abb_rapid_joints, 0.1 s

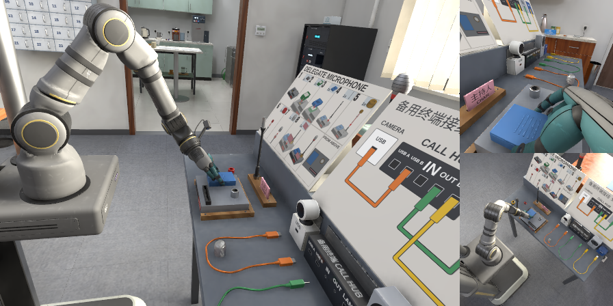R joints -13 29 16 124 95 -58 18, 481 53 850, 63 0 -77, 2 -100 1, 34, tips 14 6 105, 13 68 105, 5 38 53. Torso joints 508. Base. Camera 331 -649 1266, 22 88 -42, 98 -20 8
MoveAbsJ [-13.1,29.2,16.4,123.6,95.0,-58.3,18.3], vmax, fine, tool0;
g_MoveTo 34.4;
Set_thumb [13.7,5.7,104.8];
Set_index [13.4,67.9,105.3];
Set_middle [5.4,37.5,53.1];
Set_torso [508.5];
Set_base [0.0,0.0,0.0];

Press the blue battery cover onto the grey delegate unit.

MoveAbsJ [-13.1,29.0,16.4,123.5,95.2,-58.4,17.8], vmax, fine, tool0;
g_MoveTo 20.7;
Set_thumb [13.9,8.2,104.8];
Set_index [13.4,65.4,105.3];
Set_middle [5.4,37.6,53.1];
